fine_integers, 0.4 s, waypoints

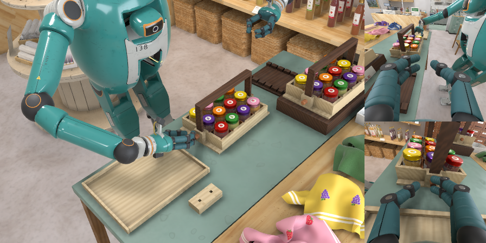R 476 -156 840, 8 94 -34, 98 -1 21, 20, tips 0 -19 146, 12 18 147, -12 18 147. L 357 336 960, 8 -97 -24, -100 -8 0, 20, tips 0 19 145, 12 -18 147, -12 -18 147. Base. Camera 1194 -779 1711, -58 49 -65, 70 71 -8
47637,-15615,84048,-14012,-16114,-12036,1988,0,-1897,14562,1151,1834,14686,-1151,1766,14652,35670,33567,95956,14481,-13433,11377,2013,0,1905,14514,1151,-1825,14660,-1151,-1809,14677,0,0,0

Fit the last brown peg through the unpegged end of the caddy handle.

47628,-15771,84150,-14005,-16104,-12032,3039,0,-2697,14562,1152,2634,14686,-1151,2814,14716,35669,33568,95958,14482,-13434,11377,2041,0,1910,14509,1151,-1845,14668,-1151,-1843,14665,4,0,0
